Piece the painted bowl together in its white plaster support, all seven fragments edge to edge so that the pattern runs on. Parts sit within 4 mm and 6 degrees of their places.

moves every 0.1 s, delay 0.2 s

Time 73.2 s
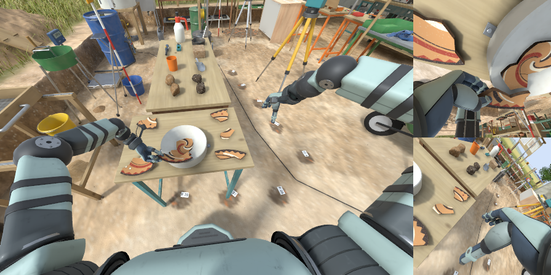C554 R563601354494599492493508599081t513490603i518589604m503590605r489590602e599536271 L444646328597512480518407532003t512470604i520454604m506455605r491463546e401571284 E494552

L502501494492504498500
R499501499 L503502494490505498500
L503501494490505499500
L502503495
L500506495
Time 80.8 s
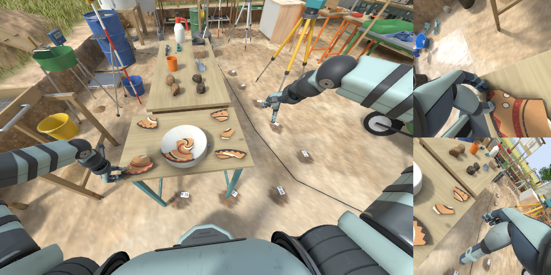C554 R563601355493599492493508599081t513490603i518589604m503590605r489590602e599536272 L393664315546582533567443548031t513483604i520439605m505439605r492466555e381562261 E494552

hold
R498500498 L503501503500500500500i500498500
L509501507
L512500508
L510500505t500499500i500501500m499501500
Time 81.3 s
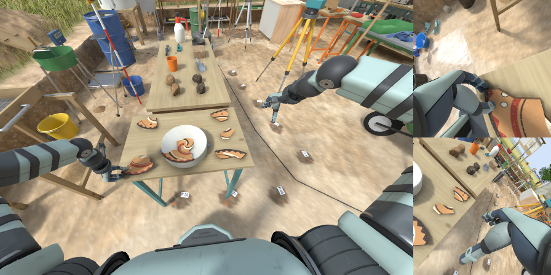C554 R563601355493599492493508599081t513490603i518589604m503590605r489590602e600536272 L395664317546582533567443548031t513483604i520439605m506439605r492466555e382562263 E494552

L505500502t500495500i500505500m500505500
Lm500505500
Lt500496500i500505500m500505500
L498500498t500496500i500499500m500505500
Lm500505500
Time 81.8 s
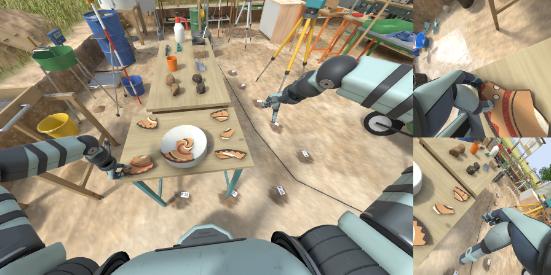C554 R563601355493599492493508599081t513490603i518589604m503590605r489590602e600536272 L398664318546582533567443548023t513478604i520443605m506443605r492466555e383562265 E494552

Lt500496500m500501500
Lt500496500
Lt500496500
Lt500496500
Lt500496500
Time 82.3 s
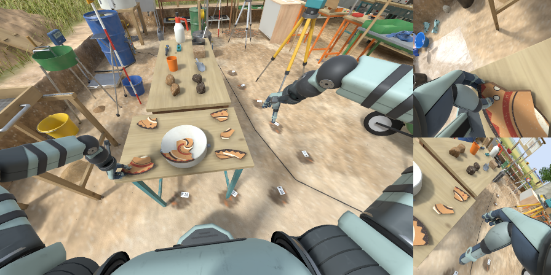C554 R563601355493599492493508599081t513490603i518589604m503590605r489590602e600536272 L398664318546582533567443548017t513473604i520441605m506445606r492466555e383562265 E494552

Lt500496500
Lt500496500
Lt500496500
Lt500497499i500502500m500504499
Lt501491496i500506499m499508497r500500498
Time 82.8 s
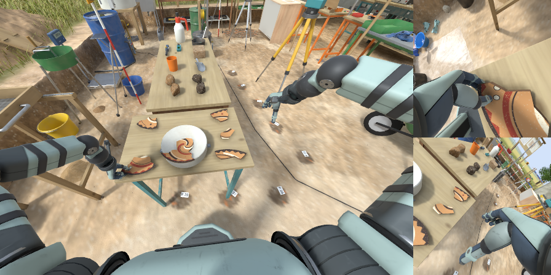C554 R563601355493599492493508599081t513490603i518589604m503590605r489590602e600536272 L398664318546582533567443548013t513468605i520441605m506444606r492466555e383562265 E494552

Lt501485493i499509498m499511496
Lt502485493r500500498
L498500498501500499500t502485494m500511496r500500498
L497496498504500494500r500500498
L497492498509500488500m500510495r500500498
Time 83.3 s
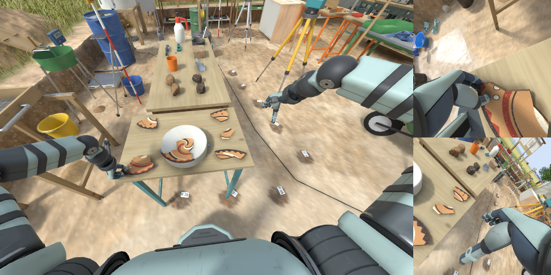C554 R563601355493599492493508599081t513490603i518589604m503590605r489590602e600536272 L398664318547582534566442547007t513466603i519446604m505446606r492466553e383562264 E494552

L496487497511500484500i500504499m499511495r500500498
L496481497511500484500
L497468497509500487500r500500498
L498457498507500491500
L498452498505500494500
